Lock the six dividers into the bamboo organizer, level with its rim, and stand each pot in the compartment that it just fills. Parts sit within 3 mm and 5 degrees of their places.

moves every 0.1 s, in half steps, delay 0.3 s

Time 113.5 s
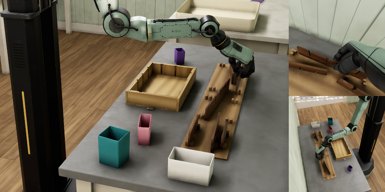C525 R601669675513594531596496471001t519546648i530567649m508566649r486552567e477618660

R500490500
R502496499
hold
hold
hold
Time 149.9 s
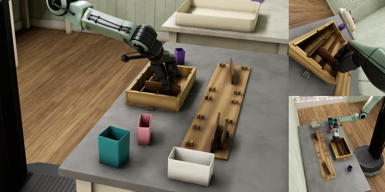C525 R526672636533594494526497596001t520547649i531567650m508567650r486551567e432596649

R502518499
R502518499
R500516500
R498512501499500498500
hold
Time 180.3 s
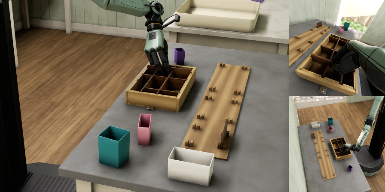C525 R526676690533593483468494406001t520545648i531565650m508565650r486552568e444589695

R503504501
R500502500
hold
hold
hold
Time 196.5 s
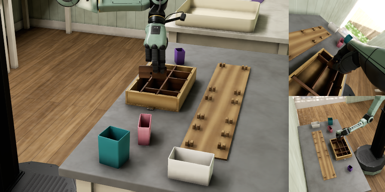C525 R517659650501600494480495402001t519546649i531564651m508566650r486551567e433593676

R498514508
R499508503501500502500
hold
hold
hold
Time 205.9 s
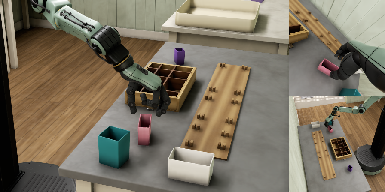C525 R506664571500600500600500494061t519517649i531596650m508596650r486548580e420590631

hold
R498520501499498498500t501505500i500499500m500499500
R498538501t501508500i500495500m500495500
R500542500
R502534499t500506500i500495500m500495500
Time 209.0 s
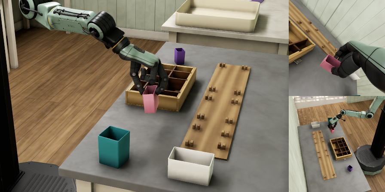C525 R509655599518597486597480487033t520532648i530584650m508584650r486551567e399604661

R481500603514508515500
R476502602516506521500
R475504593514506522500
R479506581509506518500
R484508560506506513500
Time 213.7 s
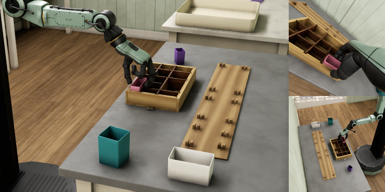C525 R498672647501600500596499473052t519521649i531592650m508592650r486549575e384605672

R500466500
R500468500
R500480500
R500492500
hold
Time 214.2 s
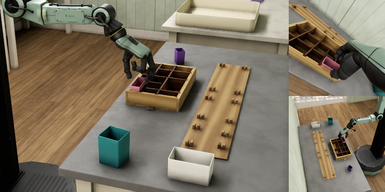C525 R498664647502600500596498473052t519521649i531592650m508592650r486549580e384605672

hold
hold
B505500500
B514500500
B525500500
B534500500
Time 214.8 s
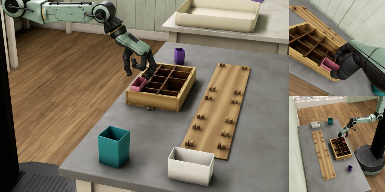C525 R499663646502600500596498473052t519521649i531592650m508592650r486549580e385605672

B542500500
B549500500
B554500500
B557500500
B558500500
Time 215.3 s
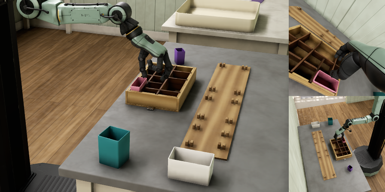C525 R519663643502600500596498473052t519521649i531592650m508592650r486549580e404605668

B557500500
B554500500
B550500500
B544500500
B537500500
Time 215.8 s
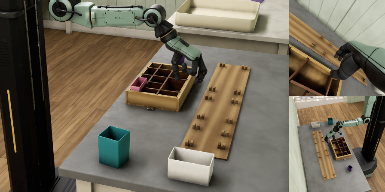C525 R550664636501600500596499473052t519521649i531592650m508592650r486549580e435605662

B528500500
B518500500
R496496501
hold
hold
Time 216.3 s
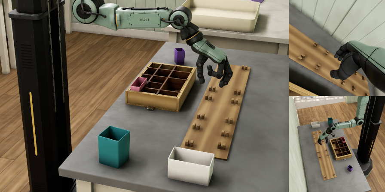C525 R568664633501600500596499473052t519521649i531592650m508592650r486549580e453605658

hold
hold
hold
hold
hold
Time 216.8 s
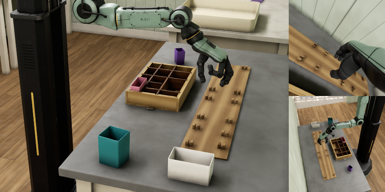C525 R567663633502600500596498473052t519521649i531592650m508592650r486549580e453605658

R498498489499504498500t500499500i500501500m500501500
R499498472499510498500t500495500i500505500m500505500
R498498449498520494500t500492500i500508500m500508500
R498496427498528489500t500489500i500511500m500510500
R495494408496536483500t500489500i500511500m500511500
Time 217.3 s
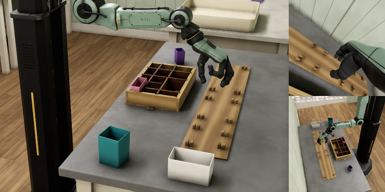C525 R567663630502600499595498469055t519519649i531593650m508593650r486549580e453605658

R493494397495540477500t500488500i500511500m500511500
R490496394494540476500t500490500i500509500m500510500
R490496394494540476500
R489494392493542478500
R485496393494542480500
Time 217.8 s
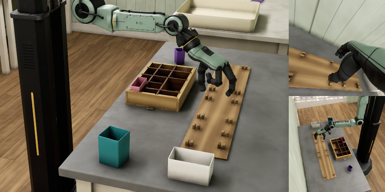C525 R566662605518598494578482440088t519503649i531610650m508610650r486549580e452605659

R480496393496540483500
R476496394500540488500
R473494393503540493500
R472496394506542498500
R467496395509542503500
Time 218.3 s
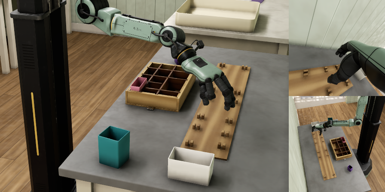C525 R562660575530594483546470417094t519500649i531612650m508613650r486549580e457605656

R463496395514542507500
R461496396519544514500
R458496399521544517500
R456498400520542520500
R455500405520542520500
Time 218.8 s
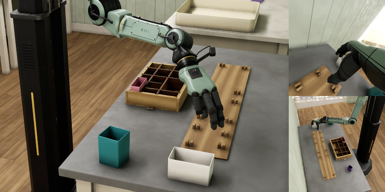C525 R552660546519597485511482402094t519500649i531612650m508613650r486549580e471602643

R461502418518538517500
R467504431513532513500
R475510452507522507500
R487514473502512503500
R493514490499506503500
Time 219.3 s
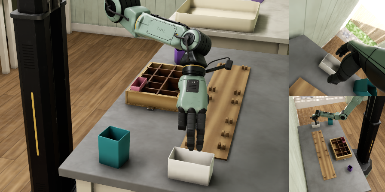C525 R540661523502600499476500403094t519500649i531612650m508613650r486549580e487591619

R499510498
R500506500
hold
hold
R500500500
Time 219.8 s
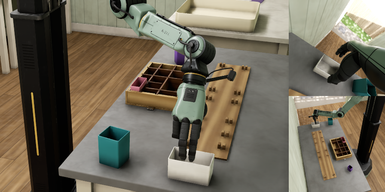C525 R538664519500600500471500404094t519500649i531612650m508613650r486549580e489588615

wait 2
R503510501t500501500i500499500m500499500
R504522499t500505500i500496500m500496500
R503532501
R500536500t500505500i500496500m500496500
R500530500t500505500i500496500m500495500
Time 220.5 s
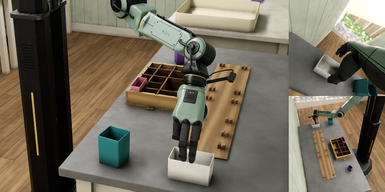C525 R539666519500600500471500404091t519501649i531611650m508611650r486549580e490587614

R500518500t500505500i500496500m500495500
Rt500505500i500496500m500495500
R498504501t500504500i500496500m500495500
Rt500504500i500496500m500495500
R500500500t500504500i500495500m500495500
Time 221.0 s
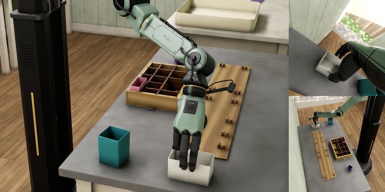C525 R539673519500600500471500404077t519509649i531604650m508604650r486549580e492586612

Rt500504500i500495500m500495500
Rt500499500i500495500m500494500
Rt500501500i501500500m500499499
Rt501508500i500498500m500497499r500500499
Rt501516499i500496499m500496498r500500496
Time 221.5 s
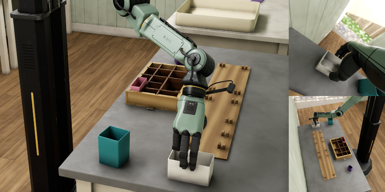C525 R539673519500600500471500404068t519511649i531598650m508598650r486549580e492586612

Rt501519498i499493499m500493498
Rt501517499m500492499r500500496
Rt500517499i499490500m500490499r500500497
R500496500r500500497
R500486500r500501497
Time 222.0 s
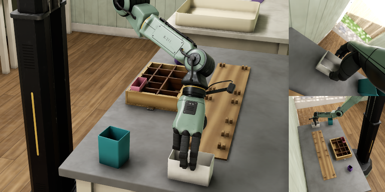C525 R539673519500600500471500404065t520514649i531598650m508598650r486549576e492586612

R500470500t501518498r500501497
R500442500
R500416500r500501497
R500408500
R500412500
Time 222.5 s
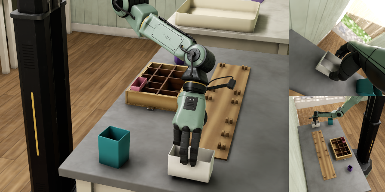C525 R539666519500600500471500404065t519513649i531597650m508597650r486550571e490588614

R500434500r500501498
R500460500
R502480499
hold
R500498500
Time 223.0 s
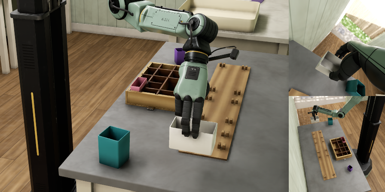C525 R539646520500600500471500404065t519513649i531597650m508597650r486551568e488590616

hold
hold
B494500500
B484500500
B473500500
B463500500
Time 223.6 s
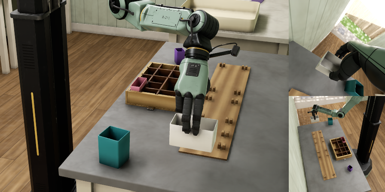C525 R539646519500600500471500404065t519513649i531597650m508597650r486551567e488589616

B455500500
B449500500
B445500500
R500500500 B444500500
B444500500
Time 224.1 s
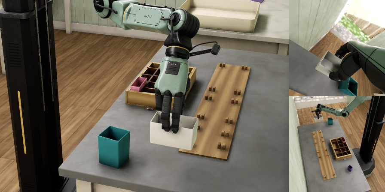C525 R520646523500600500471500404065t519513649i531597650m508597650r486551567e467589620

B448500500
B453500500
B461500500
B470500501
B480500501
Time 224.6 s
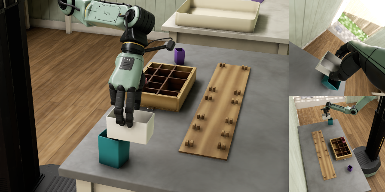C525 R490646529500600500471500404065t519513649i531597650m508597650r486551567e438589626

hold
hold
hold
hold
hold
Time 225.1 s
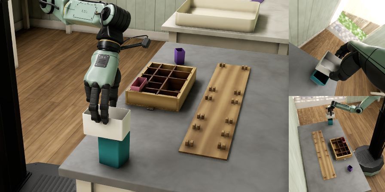C525 R479645531501600500471500404065t519513649i531597650m508597650r486551567e429589628

hold
R505498511500496500500
R518500524499490498500
R531500544495482496500
R543498563491474494500
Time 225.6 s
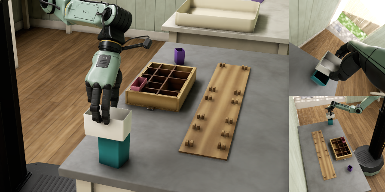C525 R479646532500600500471500404065t519513649i531597650m508597650r486551567e429590629

R553496580489466490500
R558496589488462489500
R559500593487462487500
R559502593487462487500
R557502594488462489500
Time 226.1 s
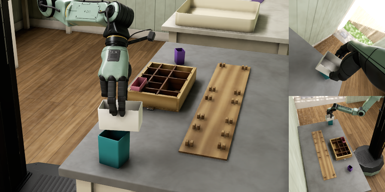C525 R491645547506600493494494400065t519513649i531597650m508597650r486551567e422598644

R555502595489462490500
R551502596493464493500
R549502597494464494500
R547502598496462498500
R545504597497464502500
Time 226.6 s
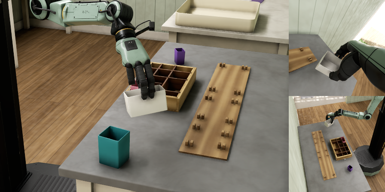C525 R507645573519597486529481406065t519513649i531597650m508597650r486551567e412603658

R542502601499464506500
R539504604501462509500
R536504603503462512500
R533506602504462514500
R533508602505462516500
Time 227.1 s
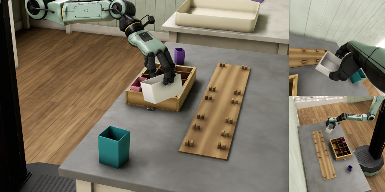C525 R520646601521597489559478422065t519513649i531597650m508597650r486551567e408604664

R530510605505462518500
R528512606505462518500
R526514602505464516500
R523518590503468512500
R518522572504472509500
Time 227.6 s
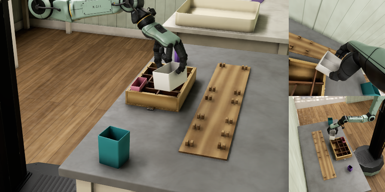C525 R528648630509600497585491448065t519513649i531597650m508597650r486551567e413603666

R512524547503482505500
R506522527502490503500
R503518512
R502512503502498499500
hold
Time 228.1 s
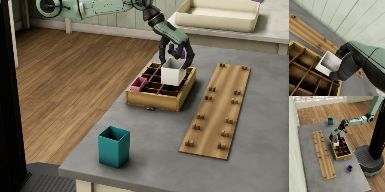C525 R532654650500600499596500471065t519513649i531597650m508597650r486551567e417602667

hold
hold
hold
R500500500
hold
hold
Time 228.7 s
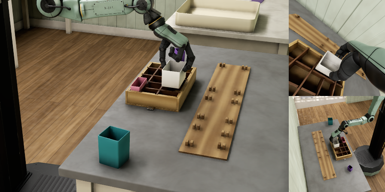C525 R533656651500600500596500472065t519513649i531597650m508597650r486551567e417602667

hold
R500504500
R499508503
R499512503i500492499m499491499
R501512502
R500514500
R500516500
R500520500500502500500
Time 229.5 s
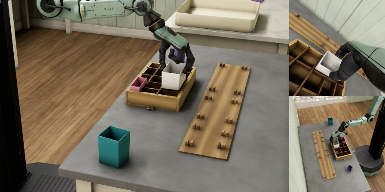C525 R533659651500600500596500472065t519513649i531597650m508597650r486551567e417602667

R500522500
R500530500
R500534500
R500532500
R500524500
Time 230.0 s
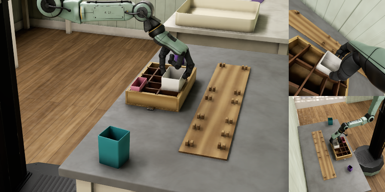C525 R533665651500600500596500471065t519513649i531597650m508598650r486551567e417602667

R500514500
R498508501
hold
hold
hold
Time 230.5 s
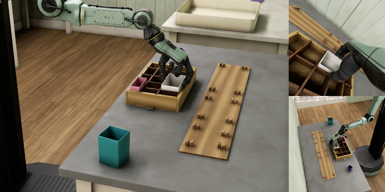C525 R533671651500600500596500471065t519513649i531597650m508598650r486551567e418602667

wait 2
R500502500t500509499i500496499m500496499
R500504500t501500500i500499500m500499500
R500500500t500499500i500501500m500501500
hold
Rt499500500i500501500m500501500
Rt500499500i500502500m500502500
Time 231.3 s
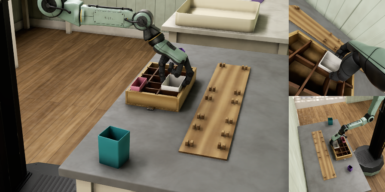C525 R533672651500600500596500471068t519511649i531598650m508598650r486551567e418602667

Rt500496500i500505500m500506500r500500501
Rt500492500i500508500m500510500r500498506
Rt500494500m500508500r500499506
Rm500505499r500499506
R500496500t500503500i500498500m500498499r500499508
R500486500t500507500i500493500m500493500
R501474502t500510500i500490500m500490500
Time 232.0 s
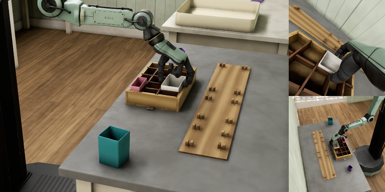C525 R533672651500600500596500471084t519504649i531607650m508608650r486550573e418602667

R505460516499496498500t500504500i500495500m500495500
R509452535499494496500t500504500i500495500m500495500
R519460562500490486500t500503500m500496500
R527474585499486477500
R527486597500484471500m500499500
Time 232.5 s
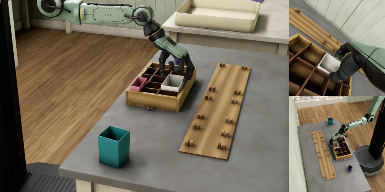C525 R534665654501600500596499473068t519512649i531598650m508600650r486549580e417603668

R528490601501484468500t501507500i499496500m500497500r500500498
R525494601503484472500t500499500i499500500m500499500r500499500
R524496602505484475500t501500500i500501500m501500500
R520498604506484480500t500498500m500501500r500500501
R517498606504484488500m500501500
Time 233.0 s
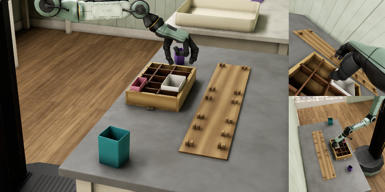C525 R542659678525597501596476486058t520518649i531594650m508595650r486549579e412603672

R511498605503484501500
R510500606501484509500
R505500607498482518500
R501500607493482526500
R497500609492482532500
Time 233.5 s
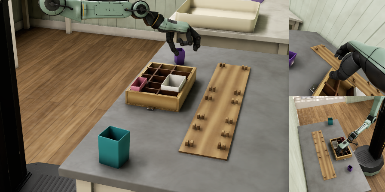C525 R547658707533594508594467499061t520516649i531596650m508596650r486548580e418602677

R495504606490484533500
R495506591490486528500
R494506575492488520500
R496510553496490512500
R498514530
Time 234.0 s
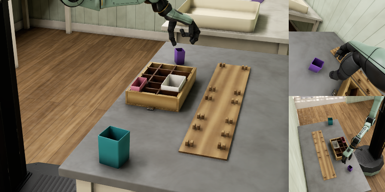C525 R545659737507600503598492516061t520516649i531596650m508596650r486549580e436594690

R499514510
R501510502
hold
hold
hold
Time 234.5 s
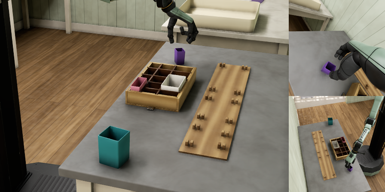C525 R544662747499600500598501521061t520516649i531596650m508596650r486549580e441590695

hold
hold
R500512500t500504500i500496500m500496500
R502526499t500505500i500495500m500495500
R503538501t500505500i500495500m500495500
R500542500t500504500i500495500m500495500
